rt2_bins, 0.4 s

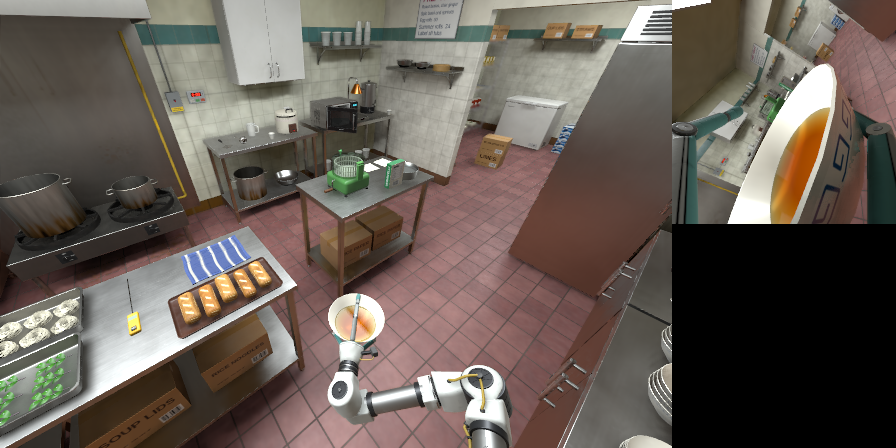R 691 -82 162, 98 -19 -4, -4 1 -100, 139, tips 0 -76 199, 66 38 200, -66 38 199. Base. Head 0 36. Camera 114 -5 984, 81 0 -59, 0 -100 0

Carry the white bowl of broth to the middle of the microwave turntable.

0 128 128 128 128 128 128 74 128 128 128 128 128 128 128 128 128 136 125 127 128 128
